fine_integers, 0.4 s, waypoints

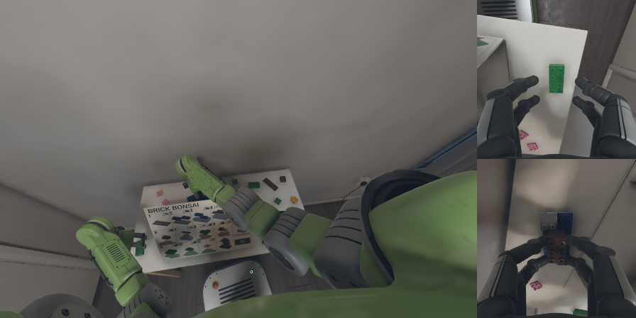R 534 65 86, 2 0 -100, -98 -22 -2, 25, tips 19 -19 146, 18 21 146, -18 20 146, -18 -21 146. L 369 384 67, 0 0 -100, 5 100 0, 57, tips 18 37 146, 18 -36 147, -18 -36 147, -18 36 146. Base. Camera 103 -19 907, 57 -17 -81, -29 -96 0
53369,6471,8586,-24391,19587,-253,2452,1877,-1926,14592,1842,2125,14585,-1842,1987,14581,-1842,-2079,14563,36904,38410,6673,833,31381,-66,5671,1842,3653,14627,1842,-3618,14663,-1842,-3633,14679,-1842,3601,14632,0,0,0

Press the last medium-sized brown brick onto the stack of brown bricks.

53264,6442,8285,-24387,19594,-249,1953,1877,-1988,14546,1842,2129,14587,-1842,1991,14583,-1842,-2091,14572,36962,38423,6626,834,31390,-69,5722,1842,3722,14700,1842,-3630,14668,-1842,-3667,14683,-1842,3609,14626,-19,-16,-3
